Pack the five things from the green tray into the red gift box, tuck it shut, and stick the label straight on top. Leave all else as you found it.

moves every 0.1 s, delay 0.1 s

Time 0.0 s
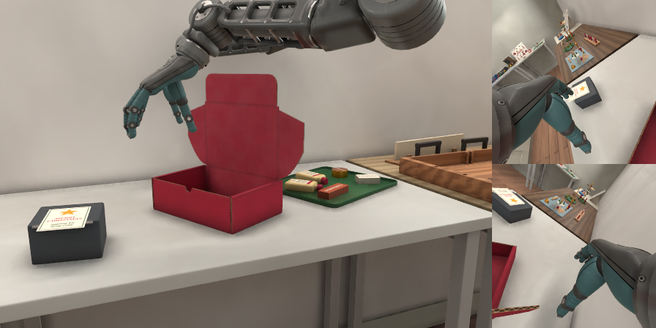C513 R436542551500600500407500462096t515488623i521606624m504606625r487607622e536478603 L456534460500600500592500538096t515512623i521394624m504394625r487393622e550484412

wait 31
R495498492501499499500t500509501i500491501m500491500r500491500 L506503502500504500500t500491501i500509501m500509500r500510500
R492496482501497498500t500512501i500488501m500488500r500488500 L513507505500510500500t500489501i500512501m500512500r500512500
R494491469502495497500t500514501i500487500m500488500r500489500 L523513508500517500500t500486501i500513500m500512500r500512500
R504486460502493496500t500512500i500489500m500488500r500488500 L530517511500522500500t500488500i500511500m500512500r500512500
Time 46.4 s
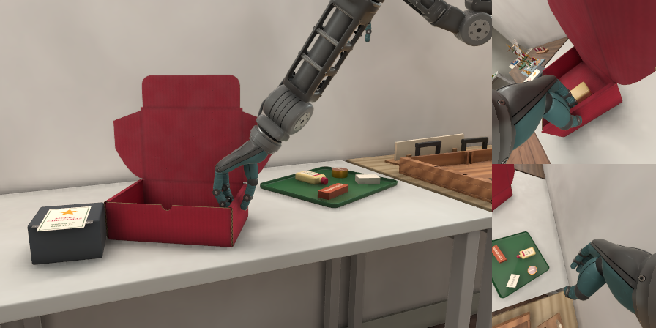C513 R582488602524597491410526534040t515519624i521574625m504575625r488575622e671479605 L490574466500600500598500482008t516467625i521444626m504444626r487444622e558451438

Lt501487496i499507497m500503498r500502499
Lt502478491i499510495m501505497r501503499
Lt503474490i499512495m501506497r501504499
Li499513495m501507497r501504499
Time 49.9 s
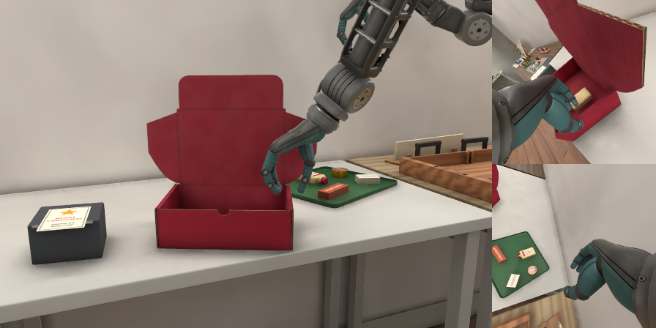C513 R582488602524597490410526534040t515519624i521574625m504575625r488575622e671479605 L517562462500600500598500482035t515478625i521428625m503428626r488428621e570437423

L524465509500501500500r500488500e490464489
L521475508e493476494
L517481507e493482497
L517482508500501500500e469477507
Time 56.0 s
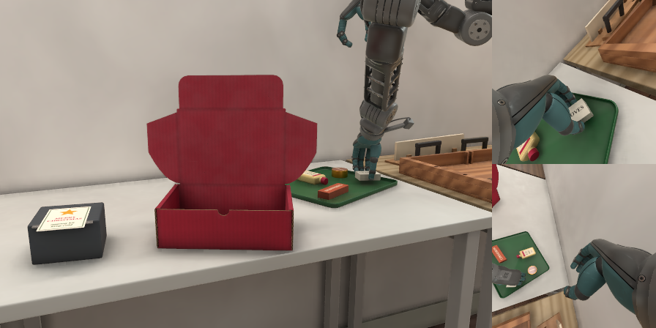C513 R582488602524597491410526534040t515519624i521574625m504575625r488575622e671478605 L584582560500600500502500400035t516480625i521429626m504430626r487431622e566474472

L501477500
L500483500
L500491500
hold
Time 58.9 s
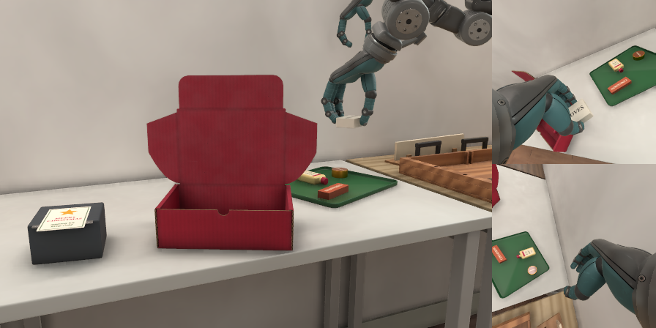C513 R582488602524597491410526534040t515519624i521574625m504575625r488575622e671479605 L547532476500600500576500435035t516480624i521430626m504430626r487431622e536405432

L449516485500486500500
L449518490499487500500
L449519492499487500500
L449520493500488500500
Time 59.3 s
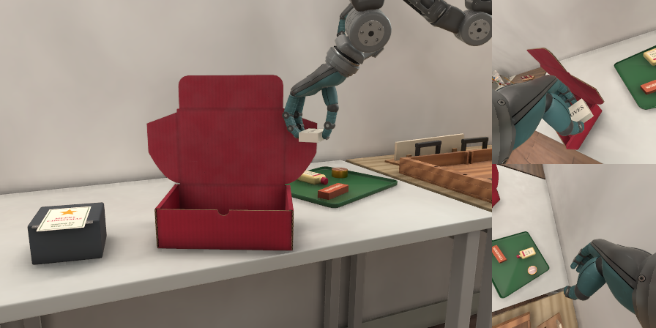C513 R582488602524597491410526534040t515519624i521574625m504575625r488575622e671479605 L526539470501600500587500452035t516480624i521430626m504430626r487431622e536405432

L449520492500488500500t498486497r500501500
L448520492500488501500
L448519493500487501500
L449520492499487500500
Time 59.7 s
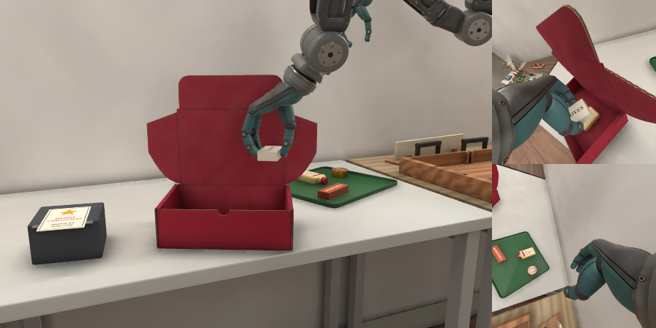C513 R582488602524597491410526534040t515519624i521574625m504575625r488575622e671479605 L505547466500600501595500468035t514480624i521430626m504430626r487431622e541414429

L449519493499488500500t500487498i500507498r500503499
L449520493500488501500
L452522493500488501500
L458526494500490500500
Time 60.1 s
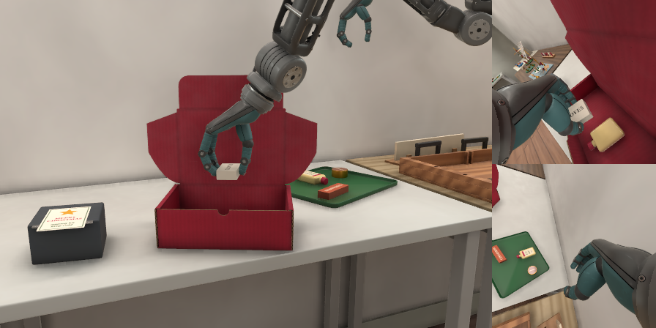C513 R582488602524597491410526534040t515519624i521574625m504575625r488575622e671479605 L484555463500600501599500485035t514480624i521430625m504430626r487431622e546428431

L471531497500493500500
L484537499499496501500
L495541500t501486498r501502500
L498540500
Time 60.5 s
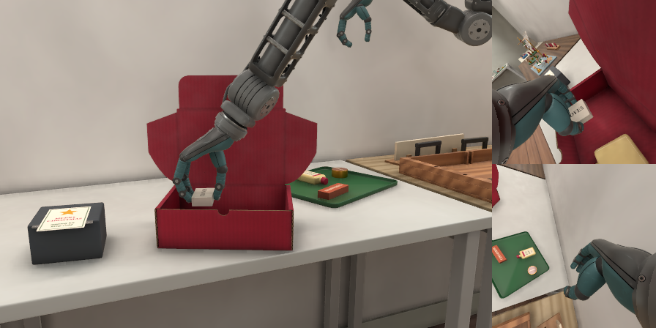C513 R582488602524597491410526534040t515519624i521574625m504575625r488575622e671479605 L473569462500600501600500494035t514480624i521430625m504430626r487431622e546445442

L499534499
L498527499
L494518497499500502500
L500515498500500501500t501489498i500505499m500503499
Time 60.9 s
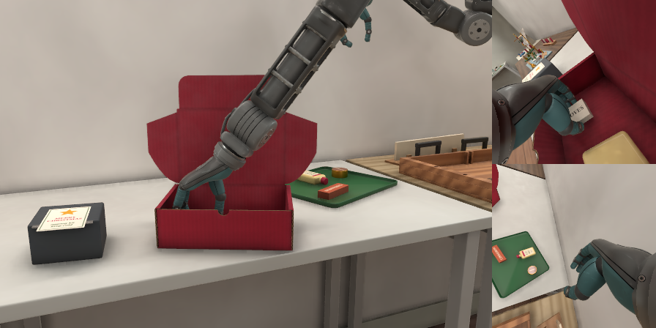C513 R582488602524597491410526534040t515519624i521574625m504575625r488575622e671479605 L472582462500600500600500494035t515480625i521430625m504430626r488431622e550461458

L507512499500500499500t500496500i500502500m500501500r500501500
L506506500t500501500i500499500m500499500r500499500
L501501499t500503500i500497500m500497500r500496500
Lt500505500i500495500m500495500r500494500
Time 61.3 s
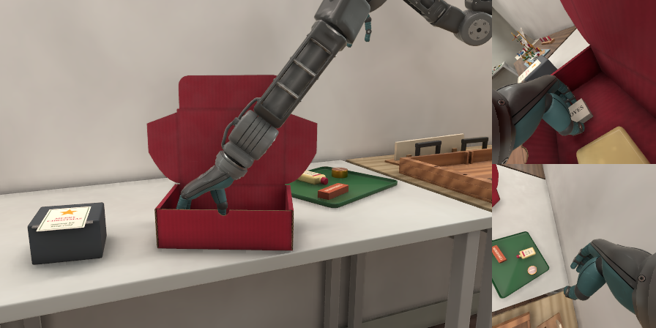C513 R582488602524597491410526534040t515519624i521574625m504575625r488575622e671478605 L473586462500600501600500493038t515482625i521429625m504430626r488430622e550466470

Lt500505500i500493500m500491500r500491500
Li500496500m500491500r500494500
Lt500503499m500493499
Lm500495499
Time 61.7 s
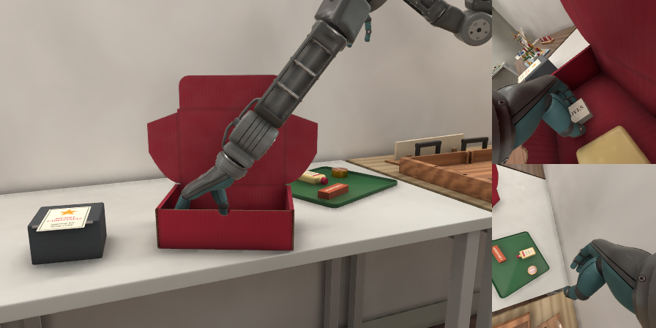C513 R582488602524597491410526534040t515519624i521574625m504575625r488575622e671479605 L474586462500600500600500493049t515485625i521422625m504421625r488422622e550466470

Lm500499500
Lt500498500m500503500
hold
Lm500503500
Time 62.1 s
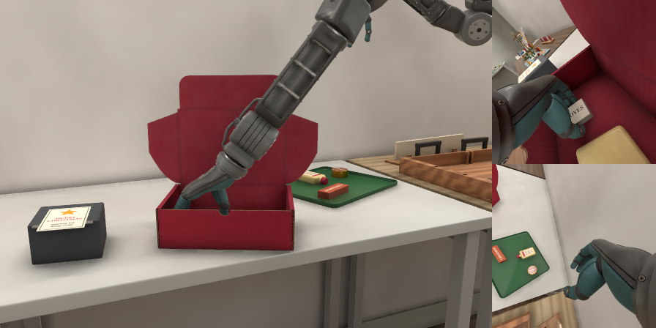C513 R582488602524597491410526534040t515519624i521574625m504575625r488575622e671479605 L474586462500600500600500494050t515486624i521422625m504420625r488422622e550466470

L498498499
L495491498t500499500
L497486499
L502483500
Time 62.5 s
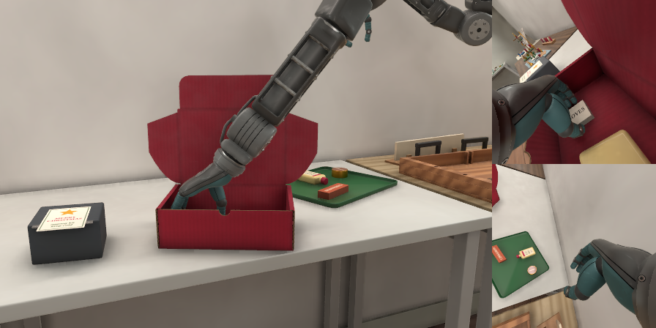C513 R582488602524597491410526534040t515519624i521574625m504575625r488575622e671479605 L472583461500600500600500494047t515485624i521422625m504422625r488422622e550465467

L504477502
L502466501
L502455498e479446458
L506449499t500509500i500491500m500491500r500491499
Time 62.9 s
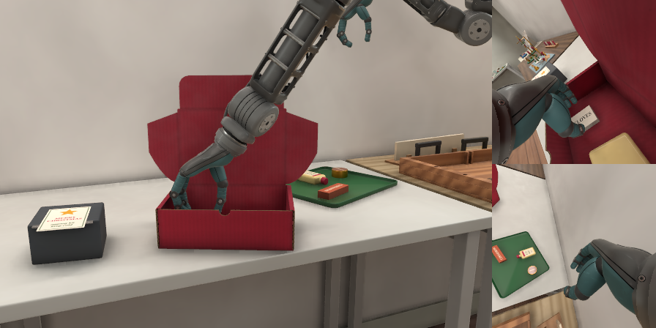C513 R582488602524597490410526534040t515519624i521574625m504575625r488575622e671479605 L473572461500600500600500494047t515484624i521422625m504422625r488422622e547453448

L517448499t500513500i500487500m500487500r500487499
L527451500t500511500
L535456501
L539459502r500499500
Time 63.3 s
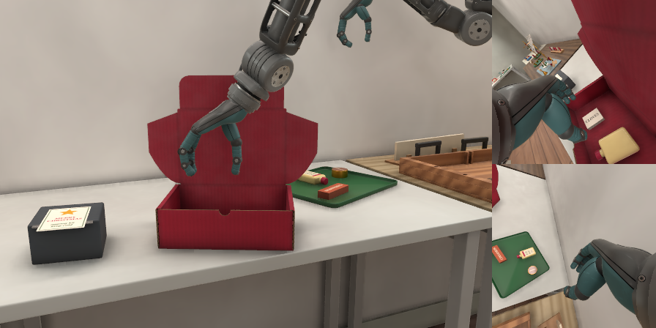C513 R582488602524597490410526534040t515519624i521574625m504575625r488575622e671478605 L481551461500600500600500494071t515496624i521410625m504410625r488409621e542428434

L541461502
L541461501
L541461501
L541461501e489455512
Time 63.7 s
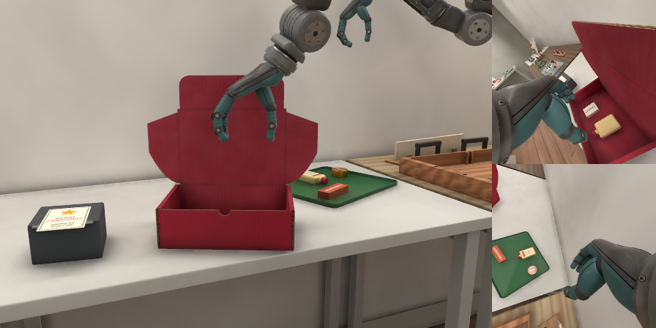C513 R582488602524597490410526534040t515519624i521574625m504575625r488575622e671478605 L498535461500600500600500494072t515497624i521410625m504410625r488409621e536405432

L541462501e492457512
L541462503e494461513
L543465507500500500500e495468513
L543469514e496476511
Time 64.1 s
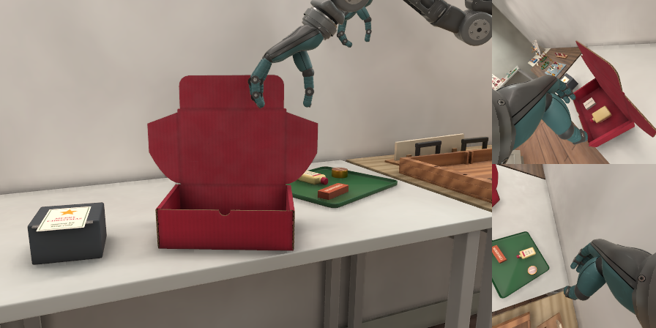C513 R582488602524597491410526534040t515519624i521574625m504575625r488575622e671478605 L516519461500600500600500494072t515497624i521410625m504410625r488409621e532387438

L544477523
L541486532501500499500
L536498541
L529508547
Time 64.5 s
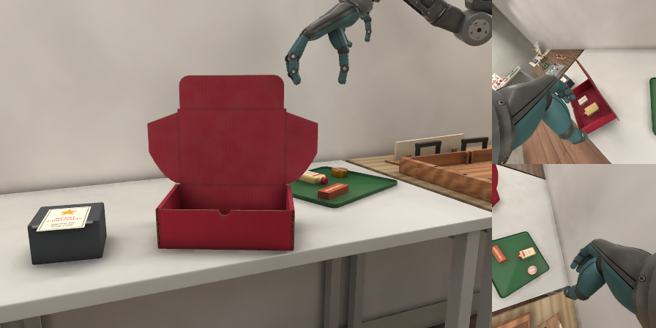C513 R582488602524597491410526534040t515519624i521574625m504575625r488575622e671478605 L533511471500600500600500495072t515497624i521410625m504410625r488409621e531382440

L523517550
L518523551
L515525551
L514526550
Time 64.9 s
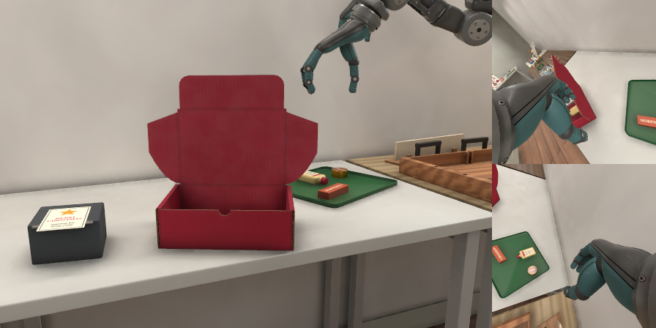C513 R582488602524597491410526534040t515519624i521574625m504575625r488575622e671478605 L542518491500600500600500495072t515497624i521410625m504410625r488409621e536404432

L514526549
L514526549
L514525550
L514525550
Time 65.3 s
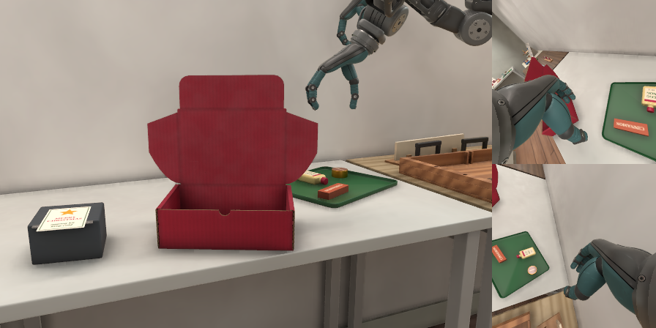C513 R582488602524597491410526534040t515519624i521574625m504575625r488575622e671478605 L547529512500600500600500495072t515497624i521410625m504410625r488409621e548434432

L514525550
L514526549
L515526549500499500500e521543541
L515525549e519538544
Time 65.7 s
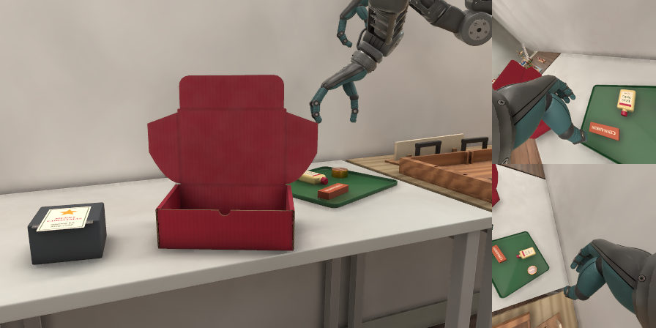C513 R582488602524597491410526534040t515519624i521574625m504575625r488575622e671478605 L553540532500600500600500495072t515497624i521410625m504410625r488409621e559458445

L514525550e518533545
L514525549e519528546
L514525549e518523548
L514525549e518519549
